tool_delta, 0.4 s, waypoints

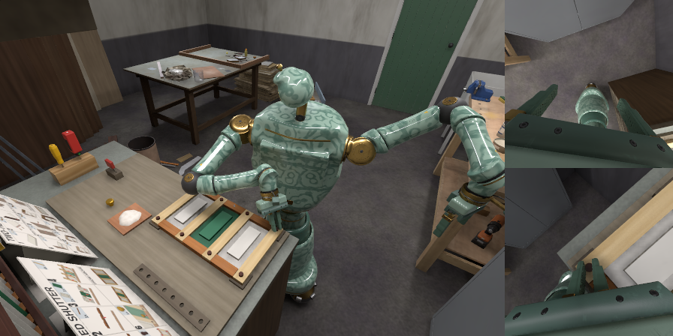R 105 770 633, 22 87 -44, -90 1 -43, 13. L 629 609 512, 0 100 0, -91 0 -42, 110. Base. Camera 827, 1 61 80, 100 -1 0

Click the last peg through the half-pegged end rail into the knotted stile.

R500500500500500500515 L500500499500501500500 B500500500
